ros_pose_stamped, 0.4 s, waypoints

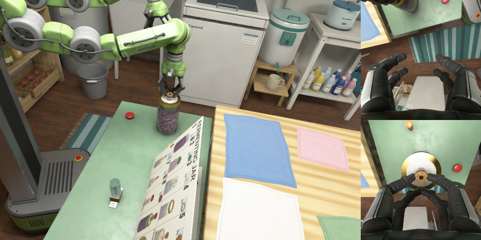R 623 -210 194, 0 -1 -100, -92 38 0, 18, tips 19 -16 146, 18 18 145, -18 5 146, -18 -5 146. L 616 9 329, 22 -12 -97, -76 60 -24, 60, tips 18 38 147, 18 -37 146, -18 -37 146, -18 37 146. Base. Camera 384 -1029 802, 25 70 -66, 96 -25 11
right_pose: {position: {x: 0.6226, y: -0.2096, z: 0.1944}, orientation: {x: 0.556, y: -0.831, z: 0.002, w: 0.001}}
right_gripper: {position: 0.0184}
right_thumb: {thumb_x: 0.0187, thumb_y: -0.0159, thumb_z: 0.1463}
right_index: {index_x: 0.0184, index_y: 0.0185, index_z: 0.1453}
right_middle: {middle_x: -0.0184, middle_y: 0.0049, middle_z: 0.1456}
right_ring: {ring_x: -0.0184, ring_y: -0.0048, ring_z: 0.1456}
left_pose: {position: {x: 0.6165, y: 0.0093, z: 0.3294}, orientation: {x: -0.435, y: 0.892, z: -0.101, w: 0.073}}
left_gripper: {position: 0.0596}
left_thumb: {thumb_x: 0.0184, thumb_y: 0.0383, thumb_z: 0.1470}
left_index: {index_x: 0.0184, index_y: -0.0373, index_z: 0.1461}
left_middle: {middle_x: -0.0184, middle_y: -0.0373, middle_z: 0.1461}
left_ring: {ring_x: -0.0184, ring_y: 0.0373, ring_z: 0.1461}
base: {forward: 0.0000, left: 0.0000, turn_left: 0.000}

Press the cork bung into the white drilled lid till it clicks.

right_pose: {position: {x: 0.6193, y: -0.2084, z: 0.1952}, orientation: {x: 0.638, y: -0.770, z: 0.001, w: -0.002}}
right_gripper: {position: 0.0028}
right_thumb: {thumb_x: 0.0183, thumb_y: 0.0066, thumb_z: 0.1357}
right_index: {index_x: 0.0174, index_y: -0.0115, index_z: 0.1312}
right_middle: {middle_x: -0.0184, middle_y: -0.0238, middle_z: 0.1269}
right_ring: {ring_x: -0.0184, ring_y: 0.0238, ring_z: 0.1269}
left_pose: {position: {x: 0.6169, y: 0.0088, z: 0.3289}, orientation: {x: -0.435, y: 0.892, z: -0.101, w: 0.074}}
left_gripper: {position: 0.0603}
left_index: {index_x: 0.0184, index_y: -0.0376, index_z: 0.1462}
left_middle: {middle_x: -0.0184, middle_y: -0.0376, middle_z: 0.1462}
left_ring: {ring_x: -0.0184, ring_y: 0.0376, ring_z: 0.1462}
base: {forward: -0.0003, left: 0.0000, turn_left: 0.000}
